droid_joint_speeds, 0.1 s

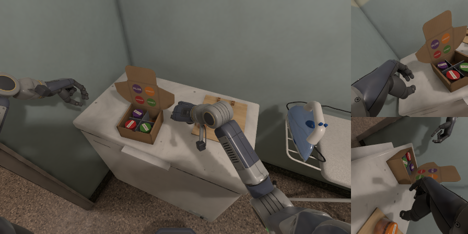R joints 19 30 -44 97 28 -68 -55, 553 -35 129, 56 -14 -82, 25 97 1, 43, tips 15 7 125, 15 87 126, 6 44 74, -10 41 66, -22 39 59. L joints 67 64 -61 74 83 -65 -21, 583 376 208, 14 -25 -96, -94 27 -21, 17, tips 15 -31 124, 24 -63 126, 6 -63 125, -10 -40 66, -22 -39 59. Torso joints 651. Base. Head 0 49. Camera 110 2 659, 65 0 -76, 0 -100 0

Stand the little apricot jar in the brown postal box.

[0.19, -0.02, 0.17, -0.23, -0.23, 0.17, 0.08, 0.55, 0.000, 0.000, 0.000, 0.000, 0.000, 0.000, 0.000, 0.000, 0.000, 0.000, 0.000, 0.000, 0.000, 0.000, 0.000, 0.01, 0.00, 0.00, 0.01, 0.00, 0.00, 0.00, 0.82, 0.000, 0.000, 0.000, 0.000, 0.000, 0.000, 0.000, 0.000, 0.000, 0.000, 0.000, 0.000, 0.000, 0.000, 0.000, 0.000, 0.000, 0.000, 0.00, 0.00, 0.00]
